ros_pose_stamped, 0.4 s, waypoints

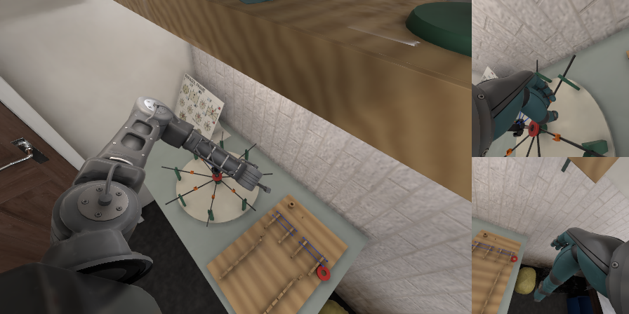R 362 -49 1300, 0 0 -100, 100 0 0, 96, tips 15 -12 123, 21 106 124, 4 106 125, -13 107 122. L 410 474 907, -19 15 -97, -63 -77 1, 20, tips 15 -29 124, 24 -65 126, 7 -64 125, -10 -40 65. Base. Camera 190 70 1642, 25 58 -78, 92 -40 0
right_pose: {position: {x: 0.3618, y: -0.0490, z: 1.3000}, orientation: {x: -0.707, y: -0.707, z: 0.000, w: 0.000}}
right_gripper: {position: 0.0960}
right_thumb: {thumb_x: 0.0150, thumb_y: -0.0121, thumb_z: 0.1231}
right_index: {index_x: 0.0211, index_y: 0.1057, index_z: 0.1242}
right_middle: {middle_x: 0.0040, middle_y: 0.1063, middle_z: 0.1253}
right_ring: {ring_x: -0.0125, ring_y: 0.1067, ring_z: 0.1216}
left_pose: {position: {x: 0.4100, y: 0.4737, z: 0.9067}, orientation: {x: -0.934, y: 0.335, z: 0.116, w: 0.037}}
left_gripper: {position: 0.0204}
left_thumb: {thumb_x: 0.0150, thumb_y: -0.0292, thumb_z: 0.1241}
left_index: {index_x: 0.0239, index_y: -0.0649, index_z: 0.1255}
left_middle: {middle_x: 0.0066, middle_y: -0.0643, middle_z: 0.1250}
left_ring: {ring_x: -0.0097, ring_y: -0.0400, ring_z: 0.0653}
base: {forward: 0.0000, left: 0.0000, turn_left: 0.000}

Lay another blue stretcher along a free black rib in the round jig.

right_pose: {position: {x: 0.3619, y: -0.0491, z: 1.3005}, orientation: {x: -0.707, y: -0.707, z: 0.000, w: 0.000}}
left_pose: {position: {x: 0.4684, y: 0.3211, z: 0.8659}, orientation: {x: -0.860, y: 0.508, z: 0.035, w: 0.017}}
left_gripper: {position: 0.0206}
left_thumb: {thumb_x: 0.0145, thumb_y: -0.0288, thumb_z: 0.1241}
left_index: {index_x: 0.0238, index_y: -0.0650, index_z: 0.1255}
left_middle: {middle_x: 0.0066, middle_y: -0.0644, middle_z: 0.1249}
left_ring: {ring_x: -0.0098, ring_y: -0.0400, ring_z: 0.0656}
